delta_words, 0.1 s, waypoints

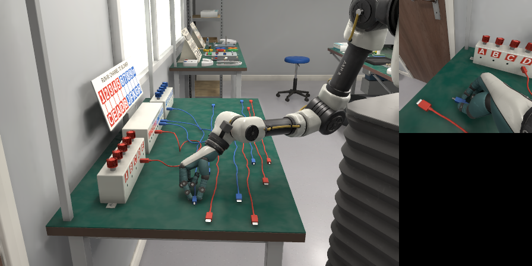R -22 492 843, 0 85 -53, -100 0 0, 2, tips 16 33 125, 16 57 126, 6 44 74, -10 40 66, -21 39 59. Base. Camera 507, 0 35 94, 100 1 0

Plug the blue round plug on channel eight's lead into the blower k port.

R left 1 down 1 near 1 tipaway 0 close 2t501516494i503484494m500500497r500500497l500500498 B500500500
